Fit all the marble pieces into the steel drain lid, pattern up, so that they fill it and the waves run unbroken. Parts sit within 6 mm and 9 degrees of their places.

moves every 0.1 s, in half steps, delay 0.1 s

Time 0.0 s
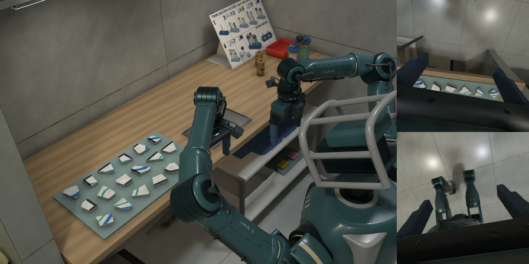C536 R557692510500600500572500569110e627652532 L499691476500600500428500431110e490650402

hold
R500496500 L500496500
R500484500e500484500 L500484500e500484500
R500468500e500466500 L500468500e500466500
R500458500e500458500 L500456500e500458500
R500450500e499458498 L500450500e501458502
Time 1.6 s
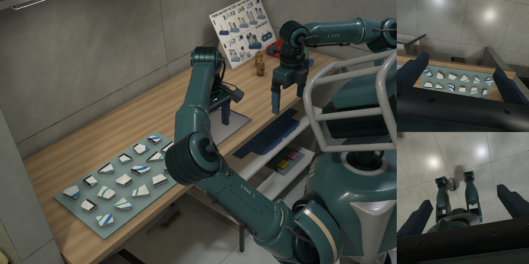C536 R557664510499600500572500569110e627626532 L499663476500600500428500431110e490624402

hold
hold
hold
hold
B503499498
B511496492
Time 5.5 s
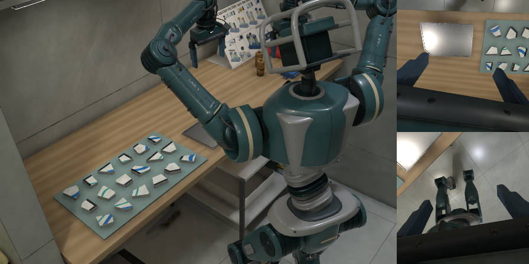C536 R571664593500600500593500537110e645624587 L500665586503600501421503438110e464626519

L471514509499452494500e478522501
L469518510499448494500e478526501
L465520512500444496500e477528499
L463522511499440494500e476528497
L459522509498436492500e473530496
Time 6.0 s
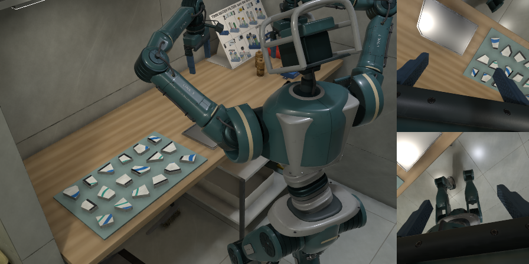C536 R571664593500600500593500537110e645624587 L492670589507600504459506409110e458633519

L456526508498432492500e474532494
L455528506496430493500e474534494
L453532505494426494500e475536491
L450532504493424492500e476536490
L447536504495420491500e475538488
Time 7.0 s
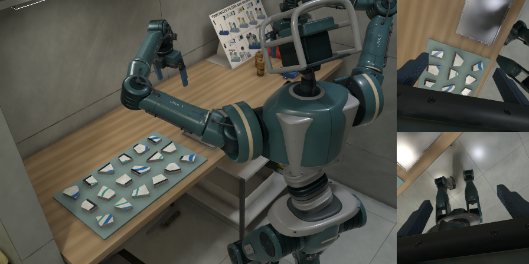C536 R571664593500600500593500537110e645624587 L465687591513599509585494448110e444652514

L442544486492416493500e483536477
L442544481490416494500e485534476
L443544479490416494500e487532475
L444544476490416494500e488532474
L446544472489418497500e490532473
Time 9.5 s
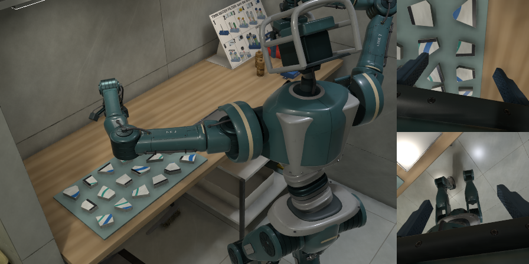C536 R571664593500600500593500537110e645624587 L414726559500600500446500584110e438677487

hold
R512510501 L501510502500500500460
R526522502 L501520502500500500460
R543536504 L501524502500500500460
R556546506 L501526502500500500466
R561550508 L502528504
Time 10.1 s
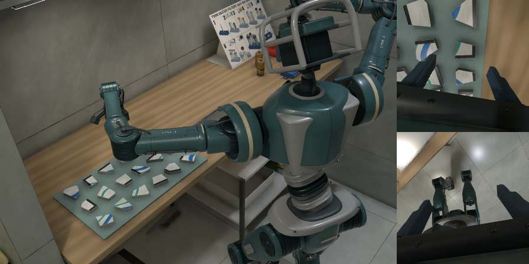C536 R578670594500600501593500537110e650627588 L414730559500600500446500584082e437677487

R560550506e560542493 L502528504
R560548506e558542489 L501528502
R560548506e559548491 L500530500
R560550506e556554490 L501528502503500501500
R557548505e552554487 L502528504
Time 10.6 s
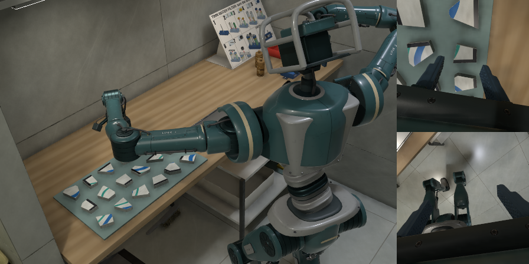C536 R595684596499600501593500537110e667640586 L415738560500600500446500584062e437679488

R546538505e541544487 L501526502
R531524503 L501520502
R514512501 L500512500
L500504500
R500500500
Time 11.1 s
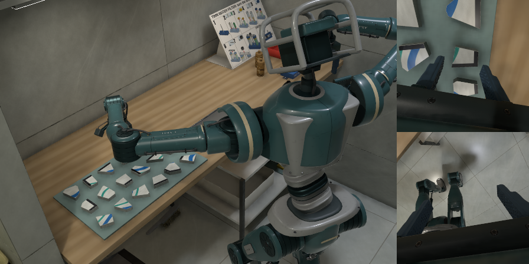C536 R604692597500600501593500537110e677651584 L415743560500600501446500584062e437680488

hold
L501502502
L500514509
L499526514
L499530510
L500528504
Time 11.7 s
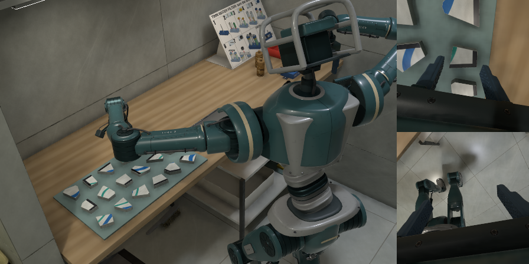C536 R604692597500600501593500537110e677651584 L415746562500600501446500584062e437681490

L502522499
L502514499
L500506500
hold
hold
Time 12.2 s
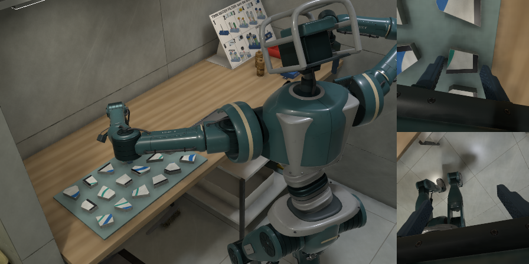C536 R604692597500600501593500537110e677651584 L415752562500600501446500584062e437682491

L500500500500500500483
hold
hold
hold
L500498500
L500488500500500500493
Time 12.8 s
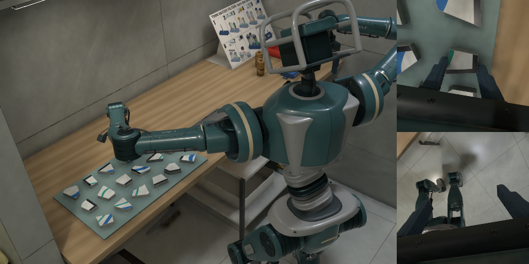C536 R604692597500600501593500537110e677651584 L415752562500600501446500584051e437682491

L501476502500502500500
L511470503500512500500
L526470506500524500500
L549476510500546500500
L568484516500568500500
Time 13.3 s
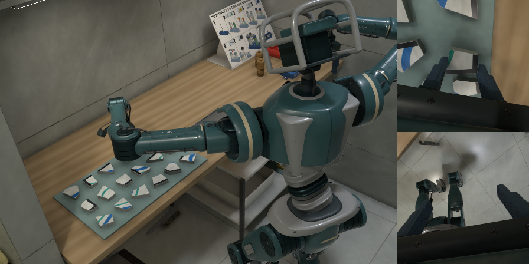C536 R604692597500600501593500537110e677651584 L417747563500600501451499587050e437681490

L576492518500580500500
L577496520499584498500
L577498520499586498500
L577500520500588500500
L578500517500588500500
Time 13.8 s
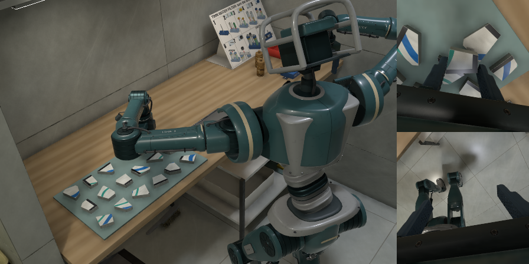C536 R604692597500600501593500537110e677651584 L438743568500600501526499596050e437681492

L578500517499586498500e498494526
L576500518499586498500
L577500520502586499500
L577500520502588499500
L576498518500588500500
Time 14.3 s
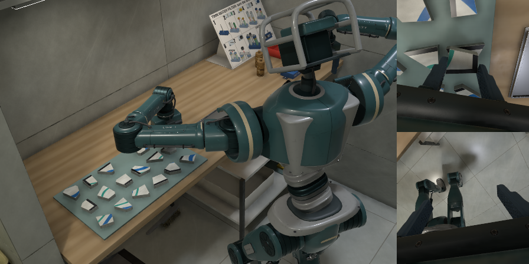C536 R604692597500600501593500537110e677650584 L460743573500600501590499544050e437680500

L578498517500586500500e506496549
L578500517500586500500e508494553
L577502520500588500500
L577506520500588500500
L576510518500582500500
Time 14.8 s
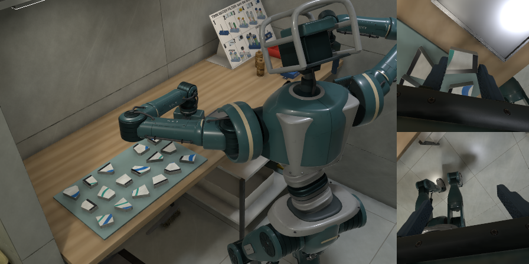C536 R604692597500600500593500537110e677651584 L481743577500600501593500462050e439680514

L573512517500574500500
L555514513500554500500
L533514507500532500500
L515508503499516498500
hold
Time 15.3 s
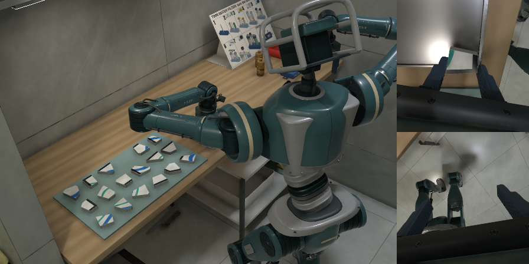C536 R604692597500600501593500537110e677651584 L498747581500600501555501417050e444682528

hold
hold
hold
L499500498
L496502497501498502500
L496504497
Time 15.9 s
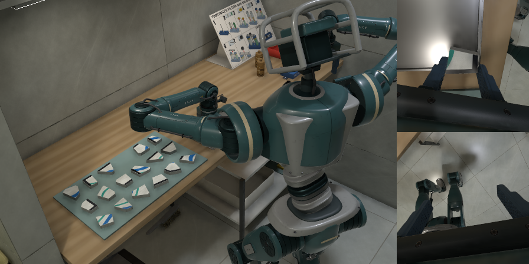C536 R604692597500600501593500537110e677651584 L498747581501600501554500416050e444683528

L499506498
L500514500
L502520499e502502504
L501516497
L501510497
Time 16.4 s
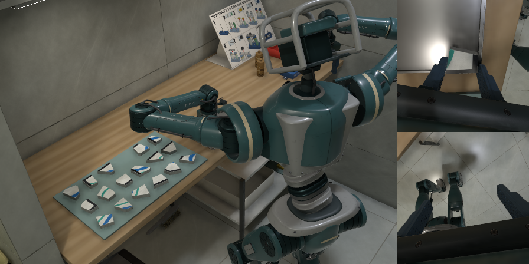C536 R604692597500600501593500537110e677651584 L498751581500600501554501416050e444683528

L501506497
L500504500
L500502500
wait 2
L500502500500500500517
hold
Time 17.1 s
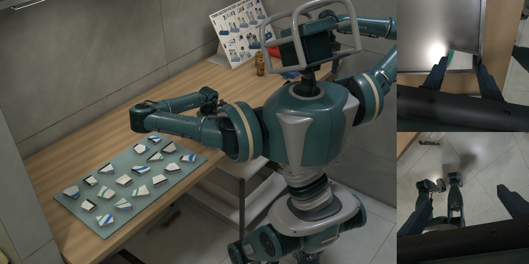C536 R604692597500600501593500537110e677651584 L498752580500600501554501416050e444684528

hold
hold
hold
hold
L500494500
L500484500
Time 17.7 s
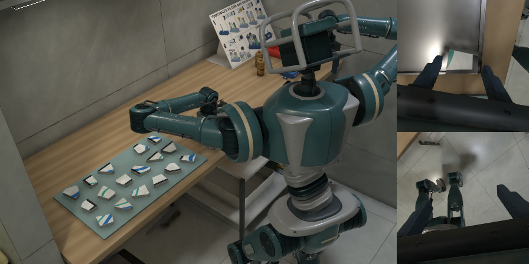C536 R604692597500600501593500537110e677651584 L498752580500600501554501416067e444684528

L495474496500494500500
L485470490500484500500
L469472476500466500500
R500500500 L449480460502442499500
L432488446502424499500
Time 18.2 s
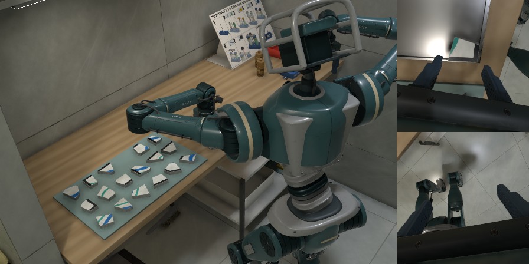C536 R604692597500600501593500537110e677651584 L494746578500600501565501424067e442681523

L421494438499412498500
L417496436499406498500
L416498434499404498500
L414500433500404500500
L416502434498404501500
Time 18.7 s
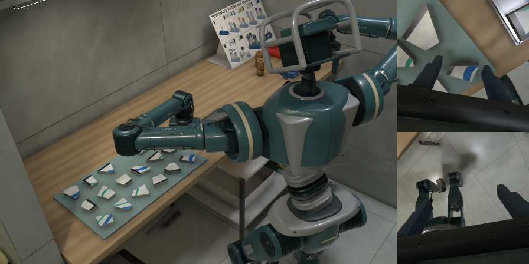C536 R604692597500600500593500537110e677651584 L473744561501600502600499498067e437681494

L417500436497404499500
L415500435499404498500
L414500433500404500500
L416500434500406500500
Re498500501 L417500436498406501500e527504437
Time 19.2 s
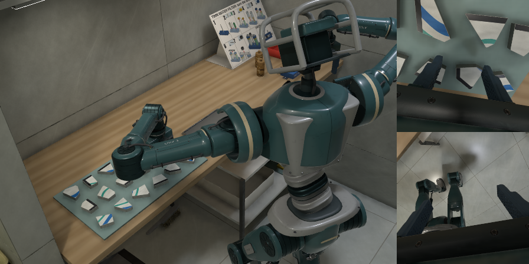C536 R604692597500600501593500537110e677651584 L449744543501600502561498579067e442680467

L416502434498404501500
L416502434500404500500
L416500434500404500500
L415500435500404500500
L415500435497406499500e514502483
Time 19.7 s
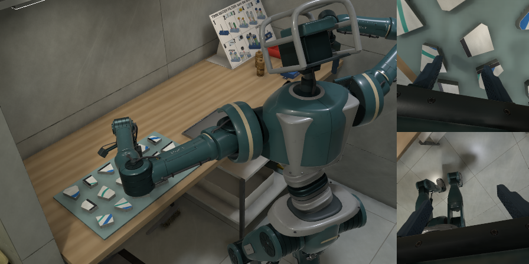C536 R604692597500600501593500537110e677651584 L425744525500600502474498596067e450680453

L416502434497404499500e512508489
L417504436500406500500
L418508437501410502500
L428512443498418501500
L444512455498434501500
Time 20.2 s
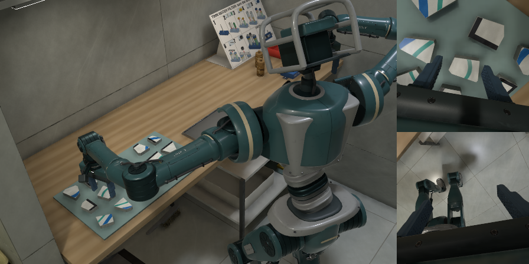C536 R604692597500600501593500537110e677651584 L404745509500600502411500546067e452681450

L462512473498458501500
L479510486500478500500
L493506495500492500500
hold
hold
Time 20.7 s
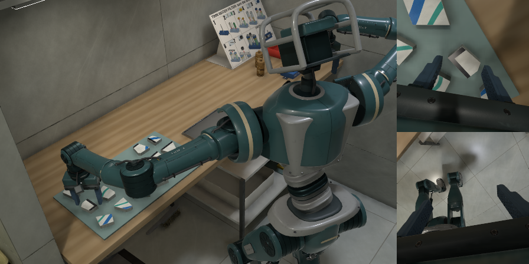C536 R604692597500600501593500537110e677651584 L393748500501600502400500502067e450680452

L498508501499500503500
L498516501
L501518502
L498514501e502508504
L500508500
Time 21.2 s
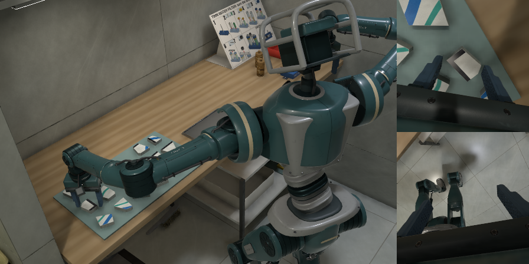C536 R604692597500600501593500537110e677651584 L392751500499600501400499502067e450680453

hold
hold
hold
L500500500500500500484
hold
hold
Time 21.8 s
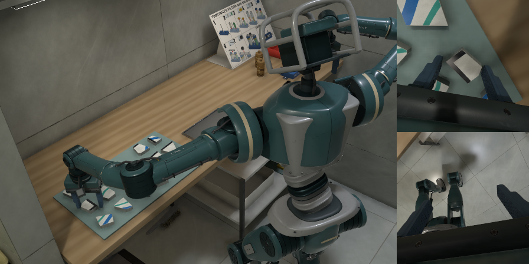C536 R604692597500600501593500537110e677651584 L392752500499600501400499502067e450681453

hold
L500498500
L500488500
L501476502500502500492
L507470510500512500500
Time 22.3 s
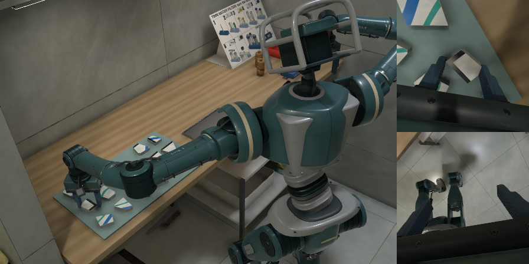C536 R604692597500600501593500537110e677651584 L392751500499600501400499502057e450681452

L518470520500524500500
L534478541500546500500
L549486560500566500500
L563490578499576498500
L574494585499578498500
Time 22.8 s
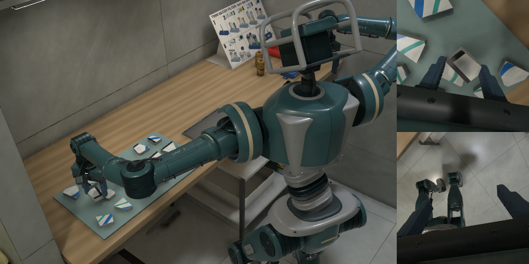C536 R604692597500600501593500537110e677651584 L400744509499600501407499536057e450680452

L578498590500578500500
L577500592500576500500
L577500592500576500500
L577500592499578498500
L577498592501578497500
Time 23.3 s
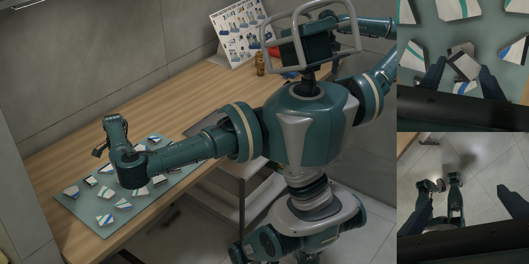C536 R604692597500600501593500537110e677651584 L421743533499600500456499590057e445680462

L577498592502576499500
L576500591500576500500
Re498500501 L576500591500576500500e481496590
L576500591502576499500
L575498591502576499500
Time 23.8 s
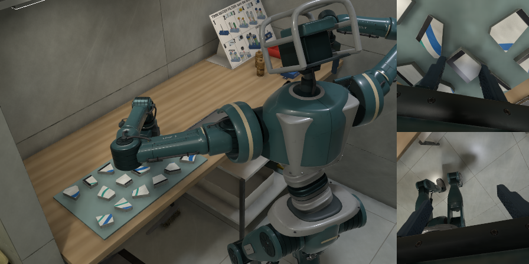C536 R604692597500600501593500537110e677651584 L441744556500600500522500598057e438681483

L577500592499578498500
L577500592500578500500
L576502591502576499500
L575506589502578499500e523496606
L568510579502576499500
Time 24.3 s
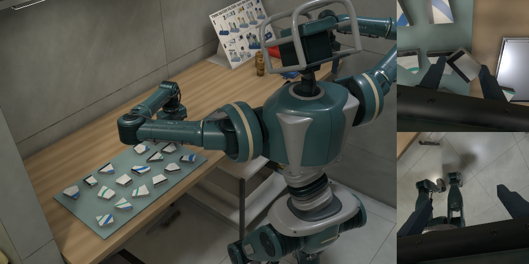C536 R604692597500600501593500537110e677651584 L465744584501600500586499550057e439681513

L557512567502572499500
L538514545500554500500
L521512527500534500500
L511508512502516499500
hold
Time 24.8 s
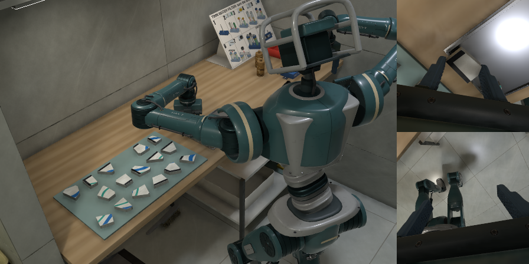C536 R604692597500600501593500537110e677651584 L478747599501600500600499495057e446682532

hold
hold
hold
L502502499
hold
L500504500
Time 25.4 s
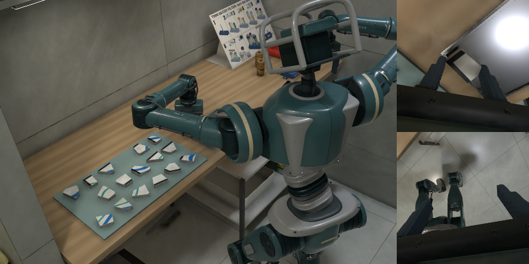C536 R604692597500600501593500537110e677651584 L479748600501600500600499494057e446682532

L500512500
L500520500
L497516499
L496510500500502500500
L496506500
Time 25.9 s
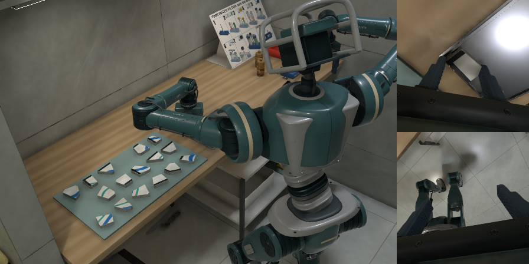C536 R604692597500600501593500537110e677651584 L479751600501600500600499494057e446684532

L498504501
L500502500
hold
hold
hold
L500500500500500500510
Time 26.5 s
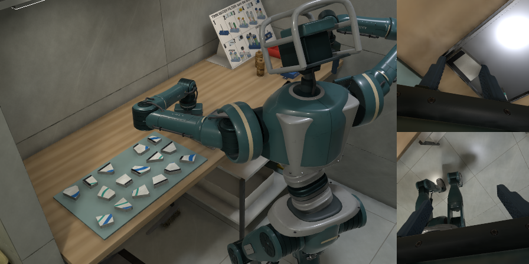C536 R604692597500600501593500537110e677651584 L478752600501600500600499493057e446684532

L500500500500500500506
hold
hold
L500496500
L500484500
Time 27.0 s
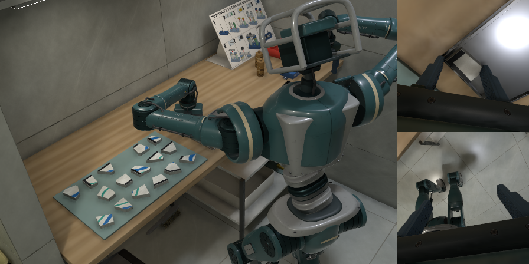C536 R604692597500600501593500537110e677651584 L478752600501600500600499493063e446684532

L495474496500494500500
L490468485500482500500
L479472473500464500500
L471480463500442500500
L464486456500424500500
